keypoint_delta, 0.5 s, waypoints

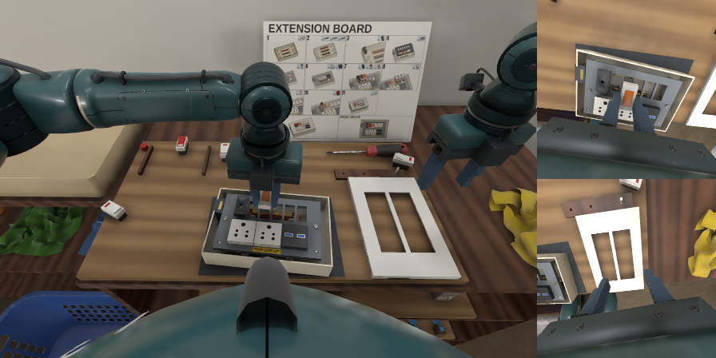R 299 336 292, 1 100 0, 100 -1 9, 60. L -6 382 287, 0 100 0, 99 0 -11, 22. Base. Head 0 49. Camera 498, 0 75 66, 100 0 0

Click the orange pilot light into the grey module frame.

R500500500500500501500500500 L498506501479500503522500498 B500500500 E500500
